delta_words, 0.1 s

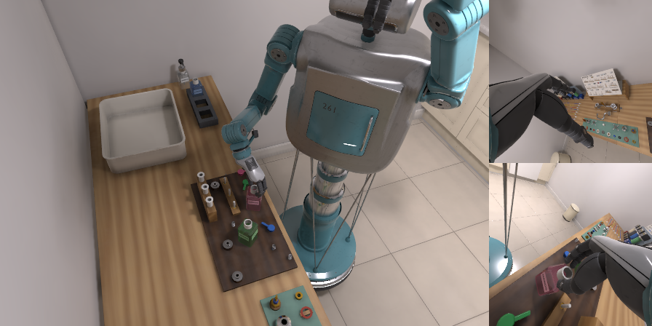R 36 1013 783, 0 100 0, 55 0 -84, 37, tips 15 21 124, 24 72 125, 7 72 125. L 214 266 556, -9 98 -16, 46 19 87, 96, tips 15 12 123, 21 -106 124, 4 -106 125. Base. Camera 1133, 0 75 66, 100 0 0

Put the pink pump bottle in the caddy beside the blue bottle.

R down 5 tipaway 0 close 8t500504500i500495500m500495500 L right 0
